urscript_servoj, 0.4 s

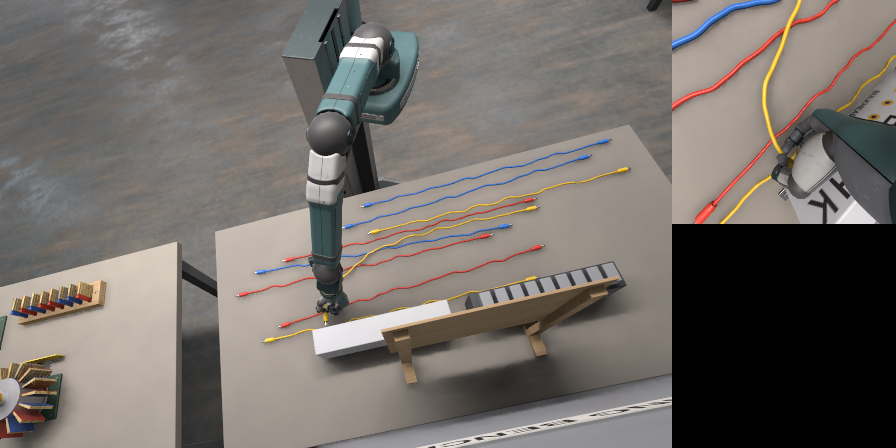R joints 87 74 75 13 -124, 55 -632 854, -47 -59 -66, 65 27 -71, 0, tips 18 40 107, 19 56 107, 7 45 62. Torso joints 817. Base. Camera 380 -789 2004, -30 35 -89, 93 33 -18
servoj([1.5217, 1.2889, 1.3045, 0.2350, -2.1634])
rq_move(255)
set_thumb([0.018, 0.040, 0.107])
set_index([0.019, 0.056, 0.107])
set_middle([0.007, 0.045, 0.062])
set_torso([0.817])
set_base([0.000, 0.000, 0.0000])

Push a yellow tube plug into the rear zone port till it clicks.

servoj([1.5213, 1.2879, 1.3009, 0.2422, -2.1629])
set_thumb([0.018, 0.048, 0.102])
set_index([0.020, 0.050, 0.104])
set_base([0.000, 0.000, 0.0002])
